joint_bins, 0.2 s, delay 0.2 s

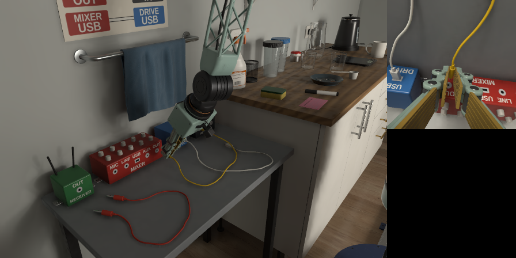R joints 53 53 115 50 -26 -16, 453 -748 63, 2 -58 -81, 100 2 1, 10. Torso joints 154. Camera 1062 -55 584, -66 -62 -43, -67 74 -3

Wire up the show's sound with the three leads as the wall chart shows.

128 128 128 128 128 128 0 128
